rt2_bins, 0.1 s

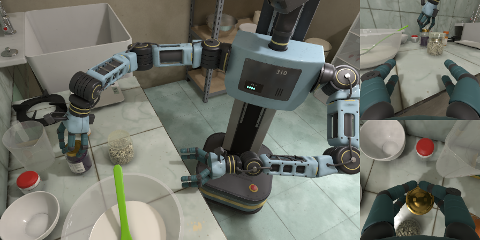R 593 -547 121, 40 -24 -88, -51 -86 0, 2, tips 18 -13 126, 19 5 124, -19 35 131, -19 -35 131. L 481 -190 53, 36 -93 -12, -93 -36 0, 94, tips 18 55 131, 19 -55 131, -19 -55 131, -19 55 131. Camera 931 -73 731, -68 -22 -70, -35 94 4

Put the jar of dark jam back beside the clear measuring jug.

0 128 128 128 128 128 128 231 128 127 129 128 130 129 128 130 129 128 126 129 128 128 128 128 128 128 40 128 128 128 128 128 128 128 128 128 128 128 128
